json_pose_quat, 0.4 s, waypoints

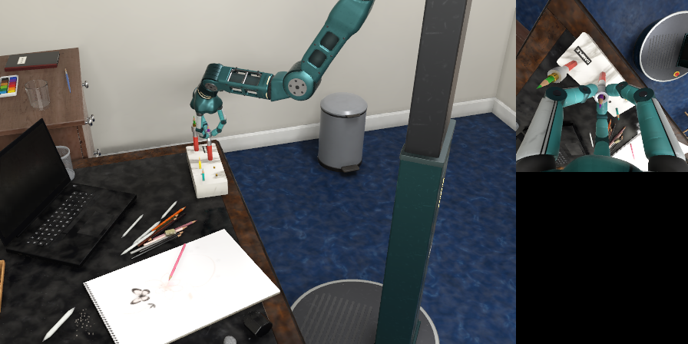R 561 -46 150, 2 -7 -100, -81 58 -5, 15, tips 0 -16 150, 13 8 150, -14 8 149. Base. Camera -239 1485 1145, 32 -77 -56, -93 -37 -1
{"arm": {"position": [0.561, -0.046, 0.150], "rotation": [0.008, 0.457, -0.889, 0.034], "gripper": 0.015, "thumb": [0.000, -0.016, 0.150], "index": [0.013, 0.008, 0.150], "middle": [-0.014, 0.008, 0.149]}, "base": [0.000, 0.000, 0.000]}

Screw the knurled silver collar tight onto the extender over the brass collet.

{"arm": {"position": [0.559, -0.044, 0.156], "rotation": [0.004, 0.457, -0.889, 0.030], "gripper": 0.000, "thumb": [0.000, 0.001, 0.140], "index": [-0.010, 0.000, 0.137], "middle": [0.009, -0.003, 0.135]}}
